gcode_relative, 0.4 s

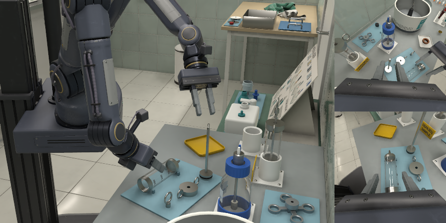R 276 -366 881, 45 53 -72, 76 -65 0, 62. L 430 -297 1007, 14 -67 -73, -98 -20 0, 28. Base. Camera 275 -1352 1486, 4 91 -41, 100 -4 1

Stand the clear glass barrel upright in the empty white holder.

T2 G91 G1 X3.6 Y-16.6 Z-30.6
